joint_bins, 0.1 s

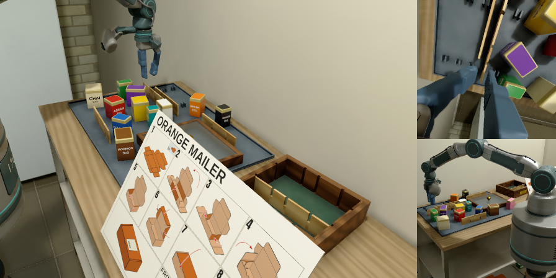R joints -36 67 53 0 60 -62, 624 435 100, 0 -1 -100, -99 -14 0, 20. Torso joints 258. Base. Camera 308 -796 565, 38 77 -51, 91 -42 4

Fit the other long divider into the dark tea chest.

128 131 127 128 126 128 57 128 128 128 128
